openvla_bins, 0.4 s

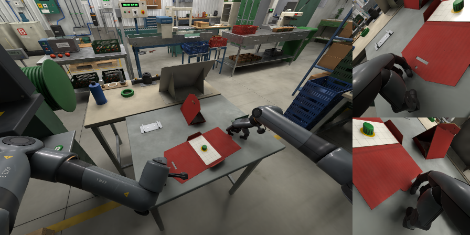R 347 108 741, 8 79 61, -75 -35 56, 17, tips 17 23 108, 26 70 108, 6 44 75, -13 40 67. L -56 258 573, 2 81 59, 14 58 -80, 16, tips 17 -23 107, 26 -69 108, 6 -43 74, -13 -40 66. Base. Camera 1395, 0 -75 -67

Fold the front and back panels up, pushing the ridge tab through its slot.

125 128 128 128 128 128 46 128 128 128 128 128 128 128 128 128 128 128 128 130 127 128 128 128 128 46 128 128 128 127 127 128 128 128 128 128 128 128 128 128 128
